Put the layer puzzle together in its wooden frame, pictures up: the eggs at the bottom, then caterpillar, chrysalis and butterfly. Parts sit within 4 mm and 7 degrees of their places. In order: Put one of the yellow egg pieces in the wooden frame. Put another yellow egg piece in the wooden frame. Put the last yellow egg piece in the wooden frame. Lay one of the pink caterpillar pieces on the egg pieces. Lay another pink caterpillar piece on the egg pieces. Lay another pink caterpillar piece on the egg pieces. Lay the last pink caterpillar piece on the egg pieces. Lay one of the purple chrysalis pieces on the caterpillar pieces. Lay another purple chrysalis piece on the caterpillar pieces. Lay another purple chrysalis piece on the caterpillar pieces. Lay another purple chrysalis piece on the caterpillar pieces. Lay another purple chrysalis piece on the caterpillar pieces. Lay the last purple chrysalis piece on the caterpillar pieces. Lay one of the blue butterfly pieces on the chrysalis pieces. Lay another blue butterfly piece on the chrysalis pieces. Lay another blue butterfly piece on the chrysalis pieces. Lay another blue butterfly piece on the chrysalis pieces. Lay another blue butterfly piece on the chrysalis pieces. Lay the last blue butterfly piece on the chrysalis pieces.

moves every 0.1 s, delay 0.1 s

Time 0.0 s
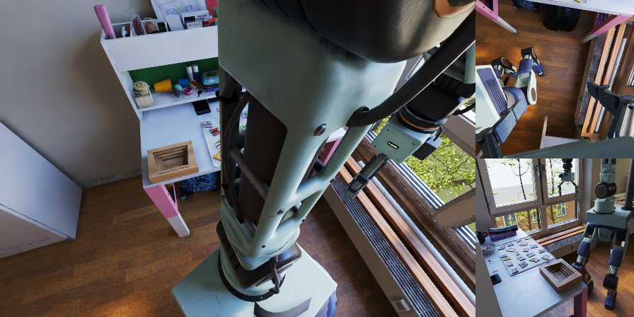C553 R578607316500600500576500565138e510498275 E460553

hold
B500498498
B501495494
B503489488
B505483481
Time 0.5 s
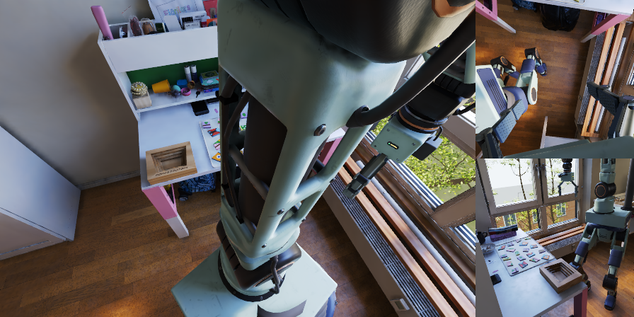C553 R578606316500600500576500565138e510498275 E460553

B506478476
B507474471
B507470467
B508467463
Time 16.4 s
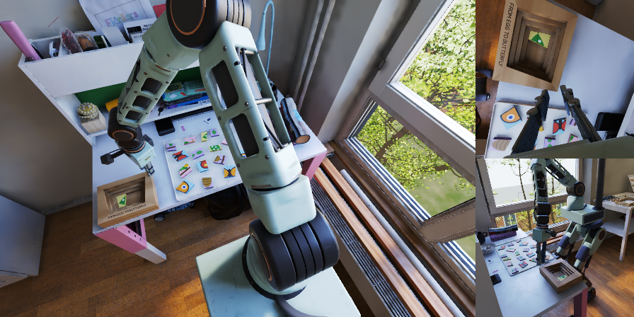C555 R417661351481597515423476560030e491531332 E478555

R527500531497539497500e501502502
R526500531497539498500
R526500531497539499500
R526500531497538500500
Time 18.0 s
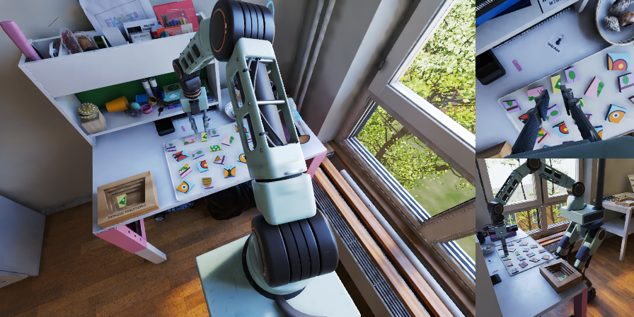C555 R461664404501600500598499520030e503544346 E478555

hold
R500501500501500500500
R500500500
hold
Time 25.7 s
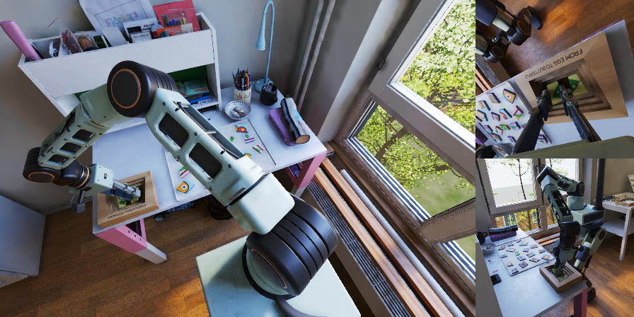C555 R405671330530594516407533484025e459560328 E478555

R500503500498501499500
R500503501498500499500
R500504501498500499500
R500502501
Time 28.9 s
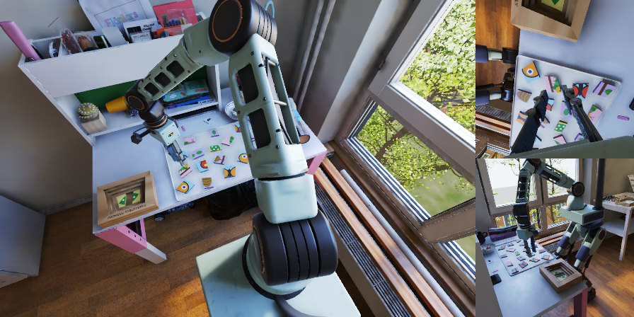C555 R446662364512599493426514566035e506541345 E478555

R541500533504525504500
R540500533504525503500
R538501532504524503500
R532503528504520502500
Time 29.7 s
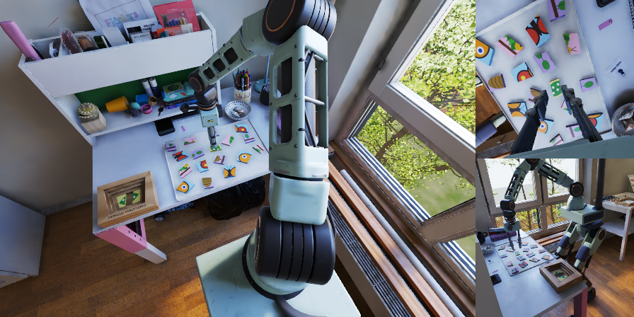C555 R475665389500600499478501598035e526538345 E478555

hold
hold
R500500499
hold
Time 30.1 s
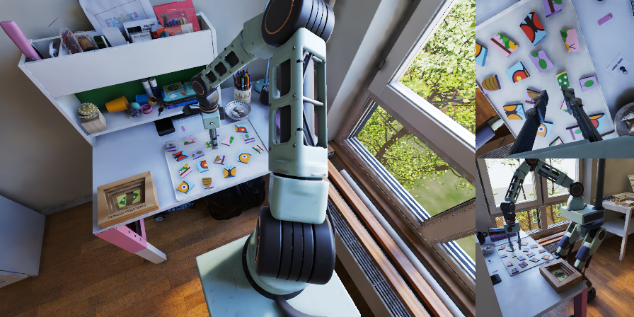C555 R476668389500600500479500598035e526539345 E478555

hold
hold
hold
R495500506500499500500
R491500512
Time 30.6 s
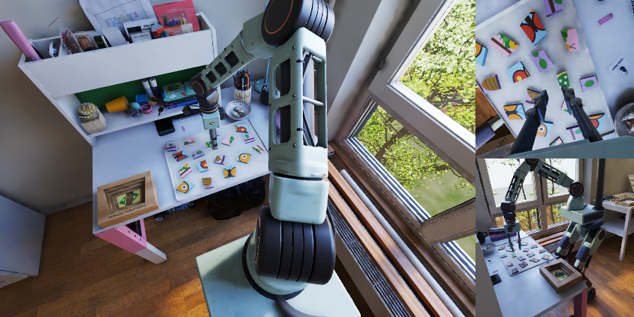C555 R476668389500600500479500598035e526539345 E478555

R489500514500498500500
R490500513500498500500
R494500508
R498500503
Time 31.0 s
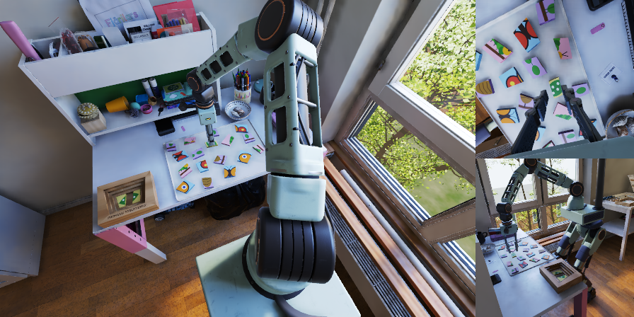C555 R471668395500600500476500597035e524543348 E478555

hold
hold
hold
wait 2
R500505500
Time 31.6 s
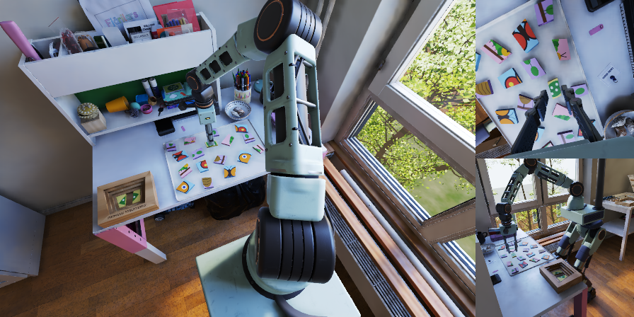C555 R471668395500600500476500597035e523544348 E478555

R500510500
R500514500
R500514501500499501500
R501511501
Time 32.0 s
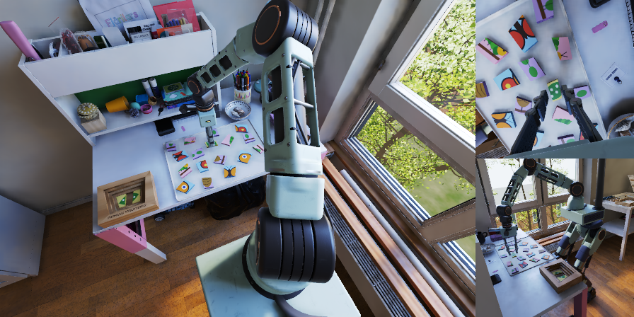C555 R471672395500600500476500597035e523546349 E478555

R501507500
hold
hold
R500499500500500500489
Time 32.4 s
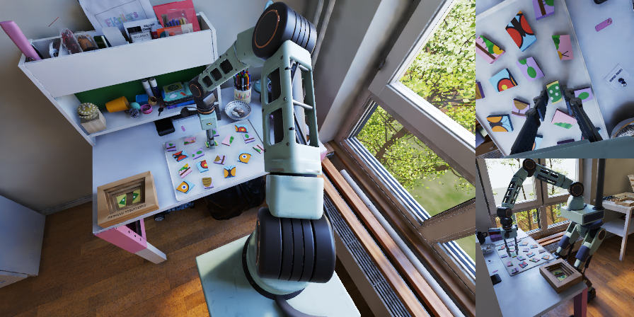C555 R472675395499600500476500597035e523548350 E478555

hold
hold
R500500501500500500496
hold
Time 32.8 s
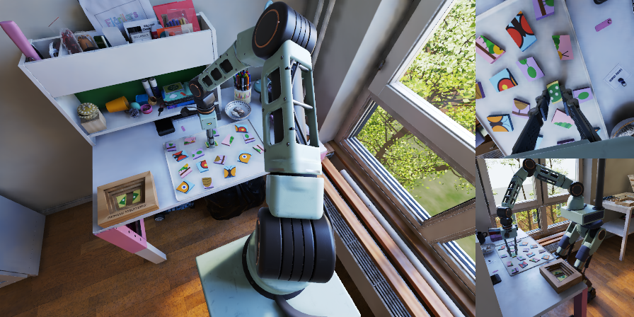C555 R472674395499600500476500597026e523548350 E478555

hold
hold
R499493499500501500500
R497485497500502500500
R492474492500506500500e501484491
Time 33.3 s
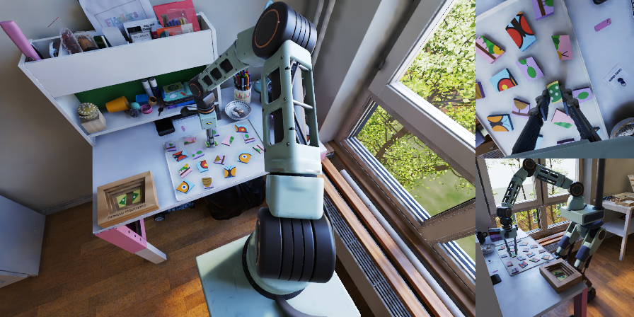C555 R472674395499600500476500597026e523547350 E478555

R485470484498510500500
R475475476497516500500
R468487469497521501500
R464495466497524501500
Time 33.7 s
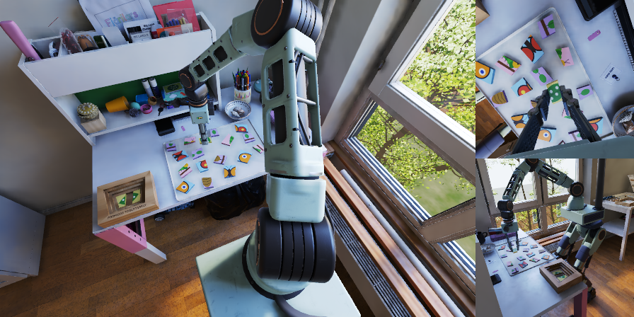C555 R466663390498600499487501599026e520539345 E478555

R463498464497525502500
R462500464497524502500
R463500465497524502500
R462500465497525503500
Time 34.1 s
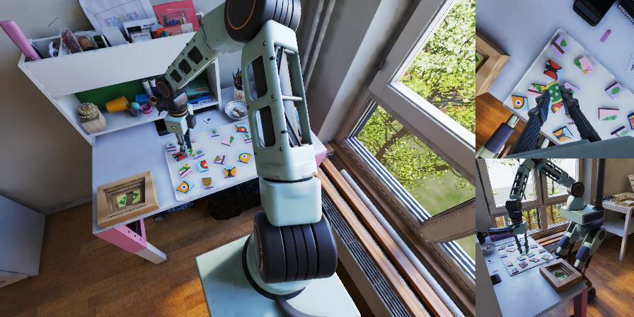C555 R449661373495600496527506596026e509534341 E478555

R462500465498526503500
R463500464498525503500e475492486
R462500464499525503500e474492483
R463500465499524503500e471492480
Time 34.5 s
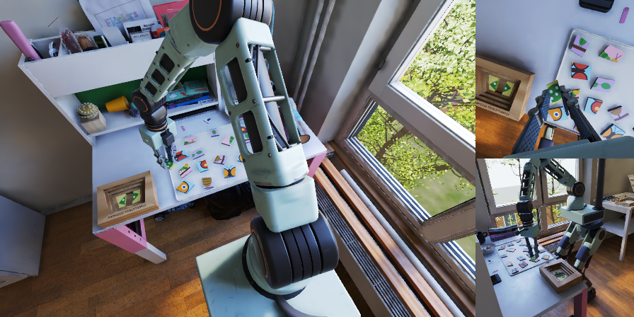C555 R434661360490599495557510582026e497530334 E478555

R463500465499525503500e470492476
R462500465499525504500e468493473
R462501465499525504500e467494469
R466502468500523503500e468496468
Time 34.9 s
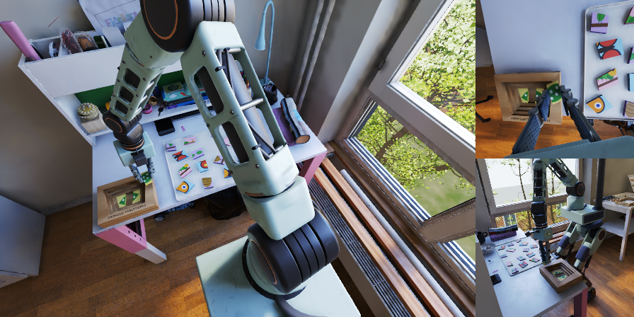C555 R418661344484599498582514555026e484527324 E478555

R471503472501520503500
R478502479501514502500
R486501488500509502500
R494500495
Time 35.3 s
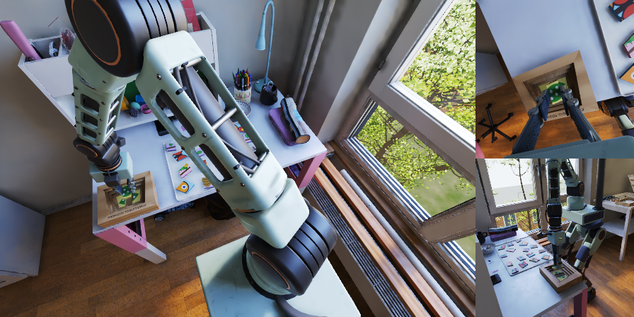C555 R403662330480598505595518525026e471526312 E478555

hold
R500500500500500500500
hold
R500500500
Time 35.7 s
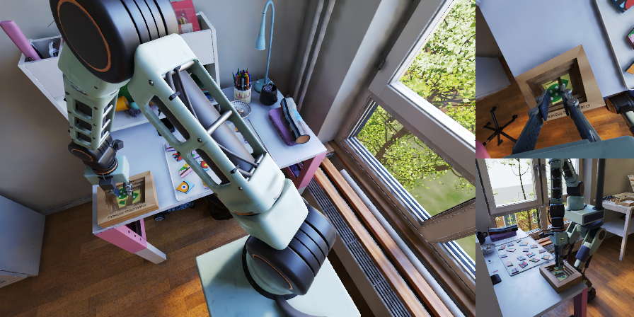C555 R401662329479598505596520521026e470526310 E478555

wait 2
R500503500
R500507500
R500513500
R500516500
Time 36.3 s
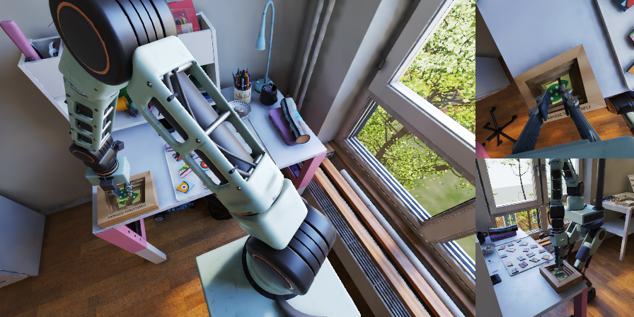C555 R401664329479598505596519521026e469527310 E478555

R499514500501499500500
R500510501
R500506501
R500503500
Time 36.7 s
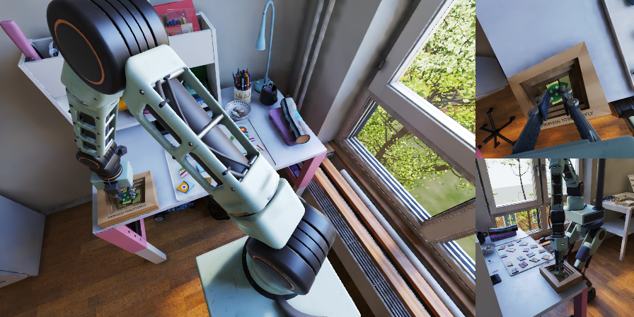C555 R401669329479598506596519522026e466530311 E478555

R500503499
R500504500
R502503500
R503501499
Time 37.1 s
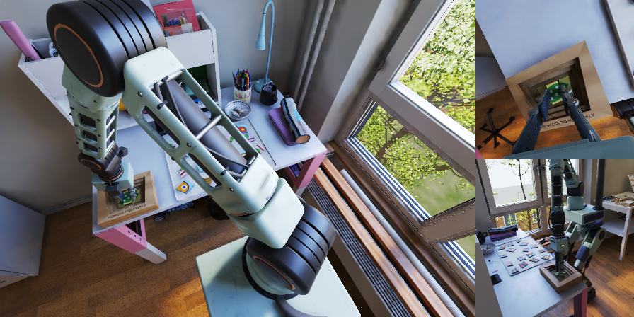C555 R401671329479598506596519522026e465531311 E478555

R502500499500500499500
R500501500499500496500
R499501500498500493500
R498502501497500490500
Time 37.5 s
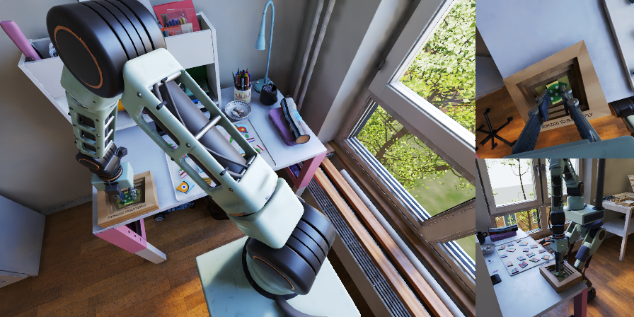C555 R402671329483598505596515522026e465531311 E478555

R497503501497500489500
R496503501498500489500
R498503501499500493500
R499502501500500498510
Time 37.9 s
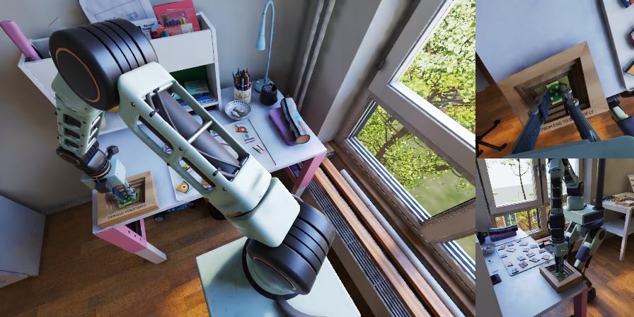C555 R400672329499600501598501522026e460538312 E478555

R500501500500500500505
hold
hold
hold
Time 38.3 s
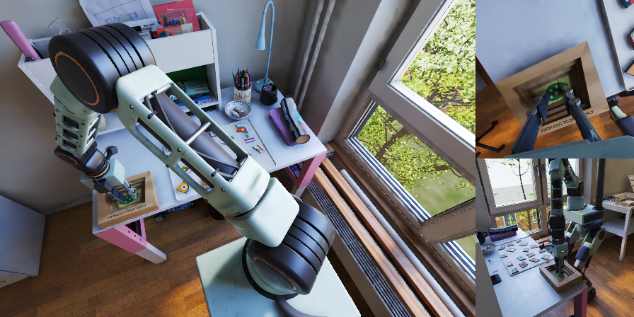C555 R400672329499600501598500522031e459539312 E478555

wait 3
R500491500
R501482501500501500515
R504476504
R509476508500502500500
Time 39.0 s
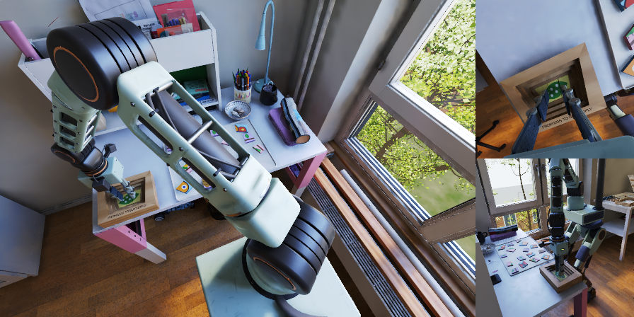C555 R400669329499600501598501521032e461536311 E478555

R520484516500504500500
R530495524499506500500
R537500530499508500500
R541500533500509500500e524491516
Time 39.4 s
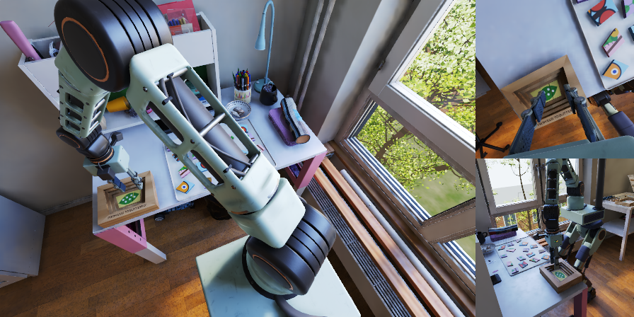C555 R407662334499600501599501517046e468530313 E478555

R543500534500509500500
R543500534500509499500
R543500534500509499500
R543500534500509499500
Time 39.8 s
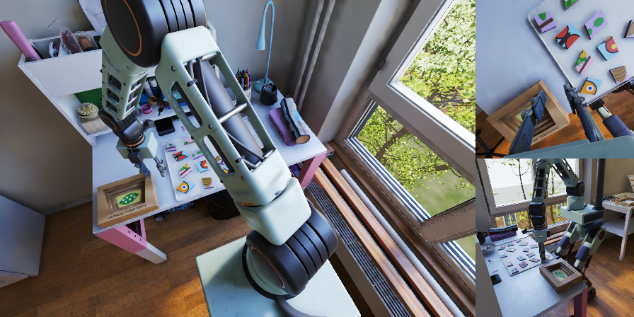C555 R427662350499600501600501502046e478527320 E478555

R544500535500510500500
R544500535500509500500
R544500534500509499500
R543500534500509499500
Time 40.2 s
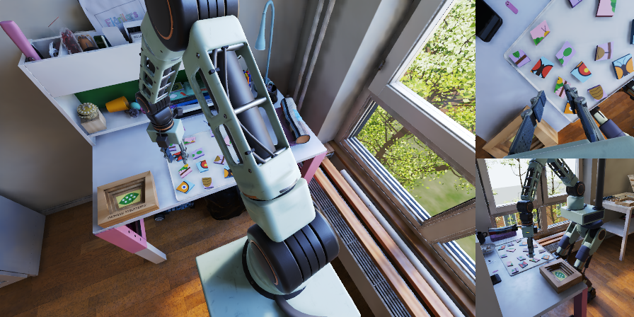C555 R443662363499600501599501490046e488525325 E478555

R542500534500509500500
R542500534500509500500e525504515
R543500535500510500500
R542500534500509500500
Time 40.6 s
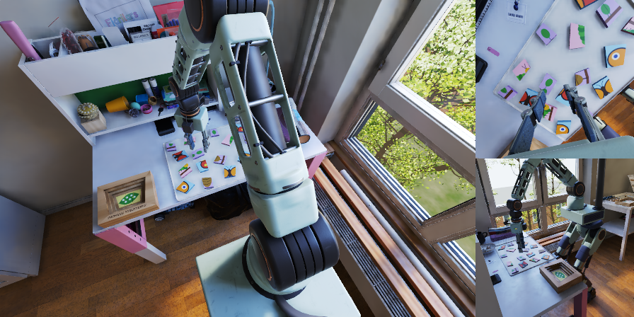C555 R464662380500600500597501475046e499527332 E478555

R542501534500509499500
R541503533500509499500
R535508528500508500500
R527512522501506500500
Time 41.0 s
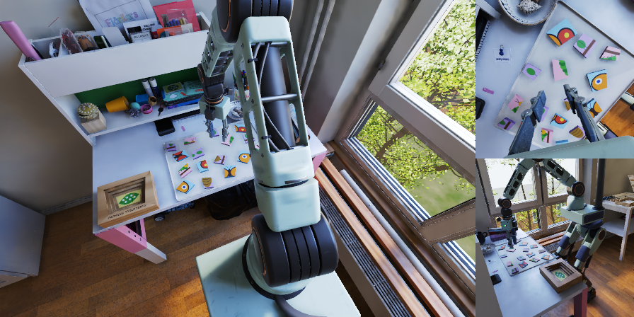C555 R480662393500600500593500463046e508531338 E478555

R516513513
R507510506
R503505502
R501501501500501500500
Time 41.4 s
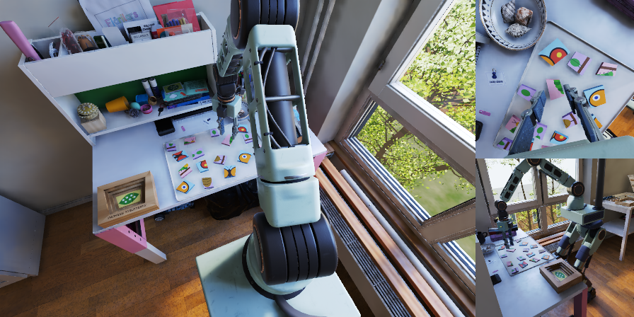C555 R491667401500600500590500457046e511535342 E478555

hold
hold
hold
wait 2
R500505500
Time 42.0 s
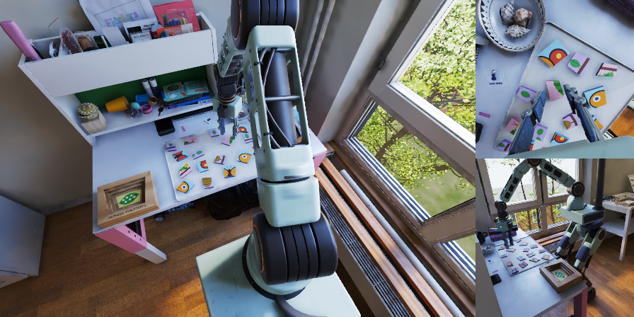C555 R491668402500600500590500456046e511536342 E478555

R499510500501500500500
R499514500
R500514500501499499500
R501511500
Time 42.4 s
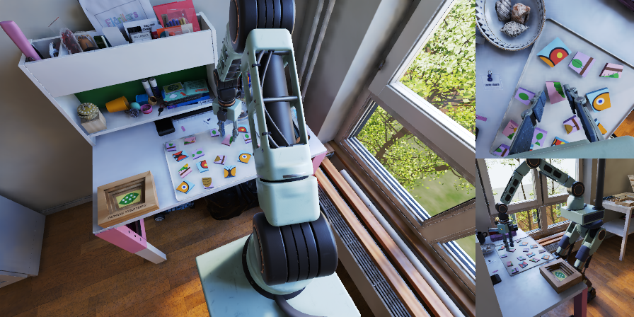C555 R491672402500600501590500456046e510538343 E478555

R500506499
R499502500
hold
hold
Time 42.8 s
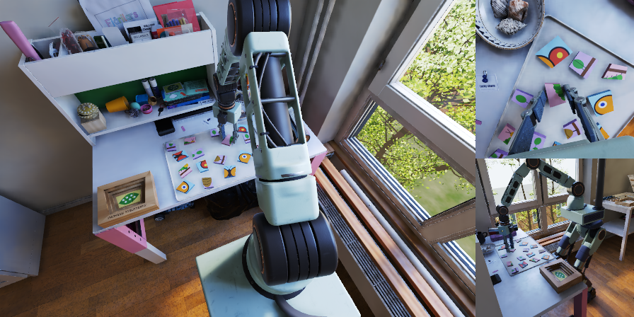C555 R491675401501600501590500457046e509539344 E478555

R500500500500500500488
hold
hold
hold
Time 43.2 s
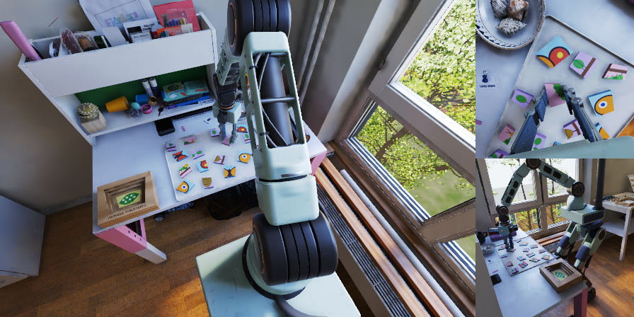C555 R491675402501600501590500457037e509539345 E478555

hold
R500500500500500500496
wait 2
R500492500
R499483499
